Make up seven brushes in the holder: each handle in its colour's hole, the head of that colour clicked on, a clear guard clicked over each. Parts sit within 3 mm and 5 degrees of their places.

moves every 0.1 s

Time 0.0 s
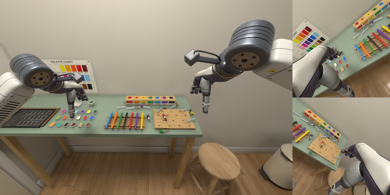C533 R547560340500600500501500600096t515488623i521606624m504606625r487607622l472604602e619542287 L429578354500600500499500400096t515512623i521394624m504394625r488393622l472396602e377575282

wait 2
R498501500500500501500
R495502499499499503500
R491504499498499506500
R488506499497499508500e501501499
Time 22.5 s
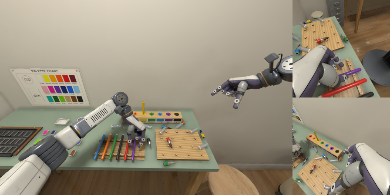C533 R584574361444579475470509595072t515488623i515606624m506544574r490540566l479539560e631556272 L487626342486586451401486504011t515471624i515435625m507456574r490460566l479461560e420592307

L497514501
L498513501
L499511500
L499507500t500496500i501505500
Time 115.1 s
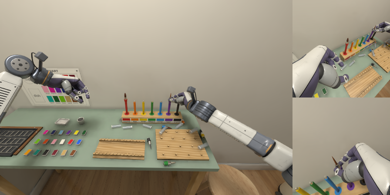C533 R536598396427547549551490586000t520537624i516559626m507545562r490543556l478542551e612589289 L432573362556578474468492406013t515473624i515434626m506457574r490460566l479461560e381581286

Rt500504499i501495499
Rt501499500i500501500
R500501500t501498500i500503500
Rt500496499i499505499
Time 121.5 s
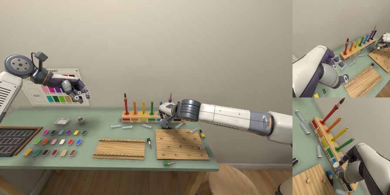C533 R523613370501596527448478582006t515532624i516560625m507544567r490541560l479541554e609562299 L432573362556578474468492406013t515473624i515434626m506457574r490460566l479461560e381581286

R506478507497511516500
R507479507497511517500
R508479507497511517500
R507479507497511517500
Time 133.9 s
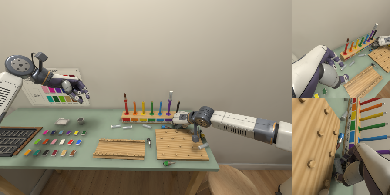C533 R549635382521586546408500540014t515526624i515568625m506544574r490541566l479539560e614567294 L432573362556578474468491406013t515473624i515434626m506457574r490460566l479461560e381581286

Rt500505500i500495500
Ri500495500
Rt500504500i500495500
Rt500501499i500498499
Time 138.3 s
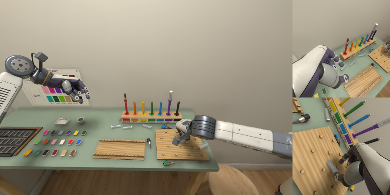C533 R547625352520597510462498592012t515528623i516566624m506543573r490540565l478539558e620571287 L432574362556578474468492406013t515473624i515434626m506457574r490460566l479461560e381581286

R502486502493505518500t500504499i500496499m500500499r500500499l501500499
R503487502493505518500t501507499i501493499m500500497r500500497l501500497
R503487502493505518500t500508498i501492498l501500497
R503493501493505519500t499495501i499504501m500500502r500500502l500500502
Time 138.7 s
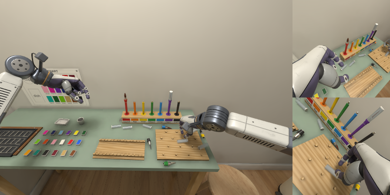C533 R547620353495600500469498595002t516534622i516559623m506543571r490540563l479539556e624569282 L432574362556578474468492406013t515473624i515434626m506457574r490460566l479461560e381581286

R503503501493505519500t499493502m500500502r500500502l500500503
R503511500494505517500m500500502r500500502l500500502
R502513501495504514500m500500501r500500501l500500501
R502511500497503509500t500499500
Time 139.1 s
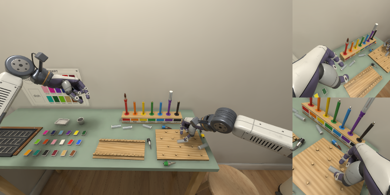C533 R547623353474596493475500597013t515527624i515567625m507543573r490540565l479539559e627571277 L432574362556578474468491406013t515473624i515434626m506457574r490460566l479461560e381581286

R501506500499501504500
hold
hold
hold
hold
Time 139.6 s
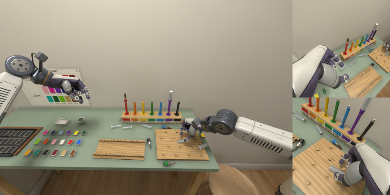C533 R547624353470595493476500597014t515526624i515567625m507543574r490540566l478539560e628572276 L432574362556578474468491406013t515473624i515434626m506457574r490460566l479461560e381581286

R500506500500503500500
R499511500500505500500
R499514500500506500500
R499514500500506500500e498503502
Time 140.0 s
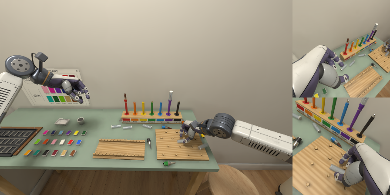C533 R547629353470595495482500598014t515526624i515567625m507543574r490540566l478539560e628574276 L432574362556578474468491406013t515473624i515434626m506457574r490460566l479461560e381581286

R500512500
R500509500500503499500t500504500i500496500
R500506500
R500504500t500504500i500496500
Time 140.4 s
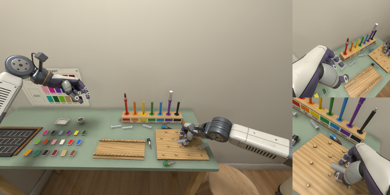C533 R547632353471595496486500599009t515530624i515564625m507543574r490540566l478539560e627575276 L432574362556578474468491406013t515473624i515434626m506457574r490460566l479461560e381581286

Rt500503500i500496500
Rt500503500i500496500
R500500500t500504500i500496500
R500499500t500501500i500499500
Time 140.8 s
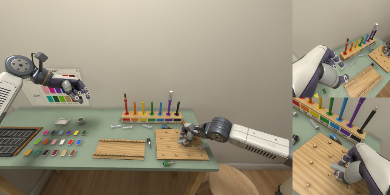C533 R547632353471595496486500599006t515531625i515561626m507543574r490540566l478539560e627575276 L432574362556578474468492406013t515473624i515434626m506457574r490460566l479461560e381581286

R499492500501499499500t501504499i501496499r500500499l500500499
R496484501503497497500t501508497i502491497m500500497r500500497l501500497
R491475503507494493500t501507498i501492498
R485470505509492490500t500503499i500496499m500500497r500500497l501501497
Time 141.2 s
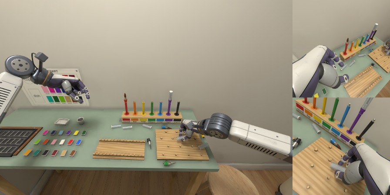C533 R544625354477597501480495598005t515532624i516560625m507543571r490540563l479539557e626573278 L432574362556578474468491406013t515473624i515434626m506457574r490460566l479461560e381581286

R479468507511491488500m500500497r500500497
R476470508511491488500m500500497l500501498
R474473509511491488500t500504499m500500497r500501498
R472474510511490488500e481489525
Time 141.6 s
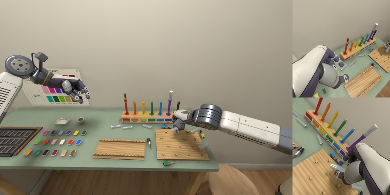C533 R535613358493599514466484593006t515531624i516560625m507544568r490541560l479540555e621570286 L432574362556578474468491406013t515473624i515434626m506457574r490460566l479461560e381581286

R471476510511490488500e478487526
R470477511511491488500
R470480511511491488500
R470480512511491488500
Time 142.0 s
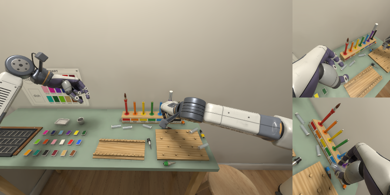C533 R523603363507595530450478584005t515531624i516560625m507544567r490541560l479540554e611566296 L432574362556578474468491406013t515473624i515434626m506457574r490460566l479461560e381581286

R470481512511491488500
R469482512511490488500
R469483512511490488500
R469484513512491488500t501505499r500501499e473486517
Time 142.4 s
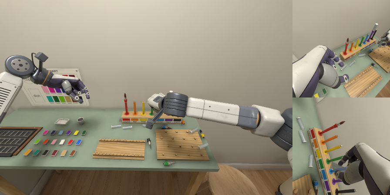C533 R511596368518587546435475572005t515531624i516560625m507544567r490541560l479540554e600562305 L432574362556578474468491406013t515473624i515434626m506457574r490460566l479461560e381581286

R469485513512491489500t501504499
R469484513511490489500
R469485513511490488500t500505499
R469486514511491488500t500506499i501495498m500501499l500500499
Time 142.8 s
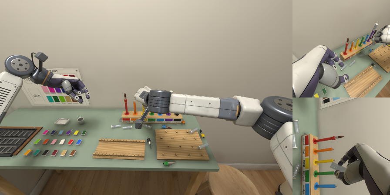C533 R498589375525575562422477558005t515532624i516560625m507544567r490542559l479540554e588556311 L432573362556579474468491406013t515473624i515434626m506457574r490460566l479461560e381581286

R469488514511491488500t500507498i501493497m500501498r499501498l500501498
R468488515511491488500t500508498m500500497e472487508
R469489516511490488500t501509497i501492497m500500497r500501498l500501498
R469489517511490489500t501510497i501491497r500501498
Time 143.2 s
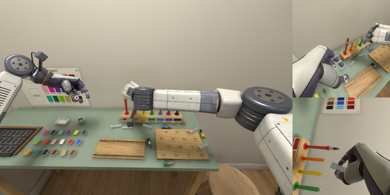C533 R486583382527559576412484544005t515532624i516560625m507544564r490543557l478542552e576551315 L432573362556578474468491406013t515473624i515434626m506457574r490460566l479461560e381581286

R470490518512490489500
R470491519512490488500m500501499l500500499
R472494520511491488500
R473496522511491489500e473495502
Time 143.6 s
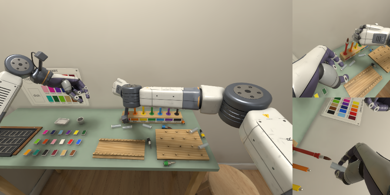C533 R473579390525542587405493530005t515532624i516560625m507545563r490543556l478542551e564549316 L432573362556579474468491406013t515473624i515434626m506457574r490460566l479461560e381581286

R482500520510492490500
R490503515508493492500
R497504508504496495500
Rt501506499i501494499
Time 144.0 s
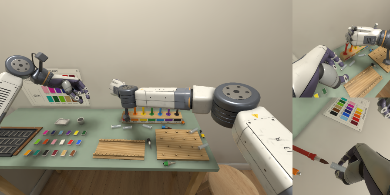C533 R469580396522531593403501522005t515532624i516560625m507545563r490543556l478542551e558549317 L432574362556578474468491406013t515473624i515434626m506457574r490460566l479461560e381581285

Rt501503499i501497499m500499501r500500501l501500501
Rm500499502r500499502l501499502
Ri500496499m500499503
R500501500r500499502
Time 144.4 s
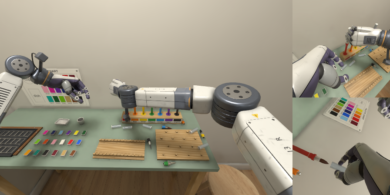C533 R469580396521531593403500522006t515532624i516561625m507544565r490542558l479541553e558549317 L432574362556578474468491406013t515473624i515434626m506457574r490460566l479461560e381581286

R501503501500500501500
R501507501
R501512501
R500515500
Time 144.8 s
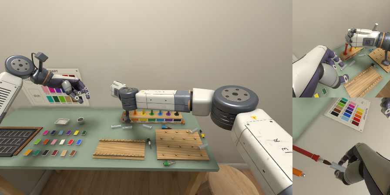C533 R470584396521531593403500522006t516532624i515561625m507544566r490542559l479541553e558551317 L432574362556578474468492406013t515473624i515434626m506457574r490460566l479461560e381581286

R500515500
R500515500
R500515500
R499512500
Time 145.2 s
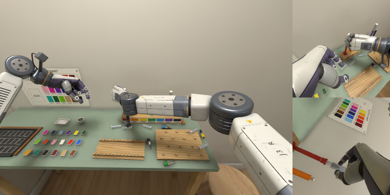C533 R469590396521531593403500522006t516532624i515561625m507544566r490542559l479541553e558556317 L432574362556578474468491406013t515473624i515434626m506457574r490460566l479461560e381581286

hold
hold
hold
hold
hold
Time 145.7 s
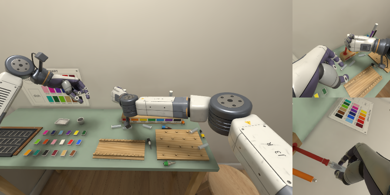C533 R469590396521531593403500522006t516532624i515561625m507544566r490542559l479541553e558557317 L432574362556578474468491406013t515473624i515434626m506457574r490460566l479461560e381581286

R500503500t500505499i501494498m499500501l500500501
R500505499t500508498i501491497m499500500r500500499l500501500
R500507499500500502500t500509498m500501498r500501498l500501499
R500507499501500504500l500501498
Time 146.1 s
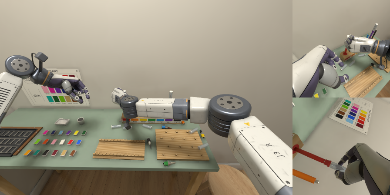C533 R469592396521531593403498522005t515532624i516560625m506545565r490542558l478542552e558558317 L432574362556578474468491406013t515473624i515434626m506457574r490460566l479461560e381581286

R500510500502500508500m500501498r500501498
R500512500502500510500t502510497i502490497e507521498
R501512500501500508500t504512497i502488496m500500499e504516499
R501508501500500503500t506514496i502486495
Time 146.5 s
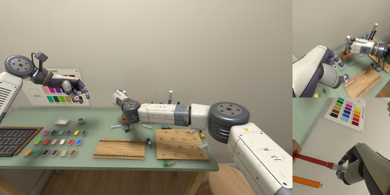C533 R469594396517530594403486522004t511533623i516560625m507545563r490543556l478542551e560565317 L432573362556579474468492406013t515473624i515434626m506457574r490460566l479461560e381581286

R500503502499500496500t508516495i503483494
R500499502497500492500t508517494i503481493
R500499501t509520493i504479492
R501500501499500497500t507520493
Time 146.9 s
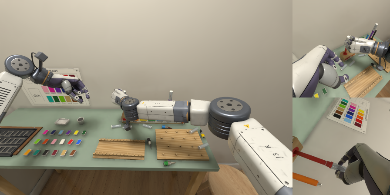C533 R469593396519531593403493522004t514533624i517560625m507545563r490543556l478542551e559561317 L432573362556578474468492406013t515473624i515434626m506457574r490460566l479461560e381581286

R501501500
hold
hold
hold
R500502504
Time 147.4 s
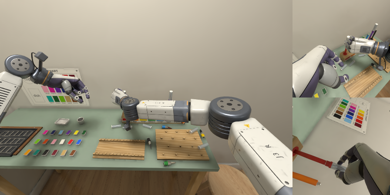C533 R469593396519531593403494522004t515533624i518559625m507545563r490543556l478542551e559560317 L432573362556578474468492406013t515473624i515434626m506457574r490460566l479461560e381581286

R499501506
R499501505
Rt506520492
R501501499
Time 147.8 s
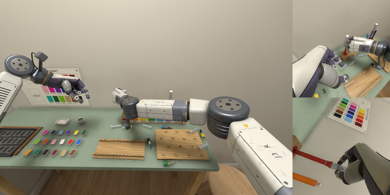C533 R469593397519531593403494522004t515533624i518560625m507545563r490543556l478542551e558560317 L432573362556578474468492406013t515473624i515434626m506457574r490460566l479461560e381581286

R501501496
hold
hold
hold
R500501503
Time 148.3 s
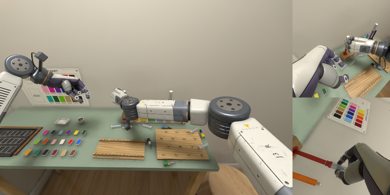C533 R469593396519531593403494522004t516533623i518560625m507545563r490543556l478542551e558560317 L432573362556578474468492406013t515473624i515434626m506457574r490460566l479461560e381581286

R500501504
R500501503
Rt506520493
R500501499
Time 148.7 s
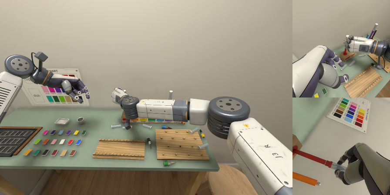C533 R469593397519531593403494522004t516533623i518560625m507545563r490543556l478542551e558560317 L432573362556578474468492406013t515473624i515434626m506457574r490460566l479461560e381581286

R501501497
R501501497
hold
hold
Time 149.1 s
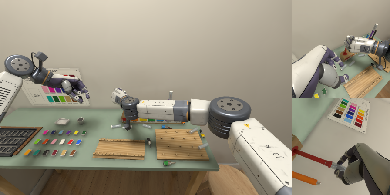C533 R469593396519531593403494522004t516533624i518560625m507545563r490543556l478542551e559560317 L432573362556578474468492406013t515473624i515434626m506457574r490460566l479461560e381581286

hold
R500501500
R500500500t505515495i500483493
Rt502505498i500495498
Rt500499500i501501500
Rt500497500i501503500
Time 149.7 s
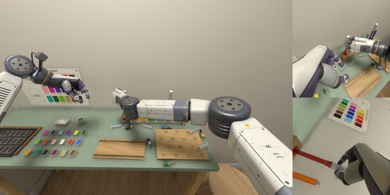C533 R469593396519531593403494522007t516531624i518561625m507545563r490543556l478542551e559560317 L432573362556578474468491406013t515473624i515434626m506457574r490460566l479461560e381581286

Rt500496500i501505500
Rt500494500i499507500m500499505r500499502l501498502
Ri498506500m500500506r500498506l500499502
Ri497503500m500500506r500499505l500498505
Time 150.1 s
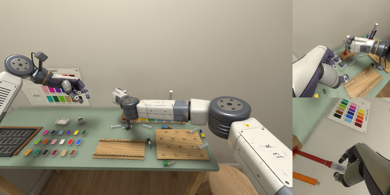C533 R469593396519531593403494522016t516526624i517568625m507545568r490541560l478540553e559560317 L432573362556578474468491406013t515473624i515434626m506457574r490460566l479461560e381581286

R500500499t499500501i498501500m500499507r500499507l501499507
R499498493t500507499i500495499m500499505r500499504l501499505
R498495485499500500500t499502500i499498500r500499503
R500491474496497499500t500507499i500493499e512486500
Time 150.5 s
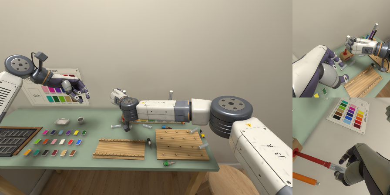C533 R469592392519532593403495522011t515529624i515566625m507544574r490540565l479539559e559560317 L432573362556578474468491406013t515473624i515434626m506457574r490460566l479461560e381581286

R504488468493494498500t500497501i500502501e520476498
R510487466490490497500t500497501i500502501
R516490466487488496500
R521491468485487495500
